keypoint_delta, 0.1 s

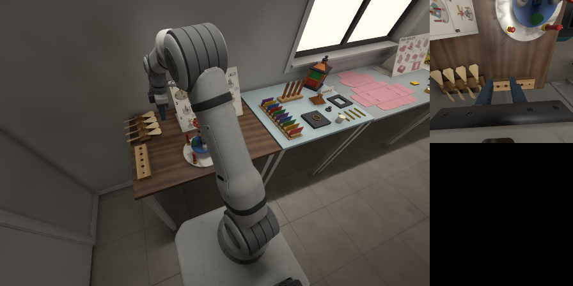R -244 499 575, -12 99 -8, 39 -3 -92, 32. Base. Camera 728, 0 78 63, 100 0 0

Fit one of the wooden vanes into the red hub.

R460536521487498498487499499 B500500500
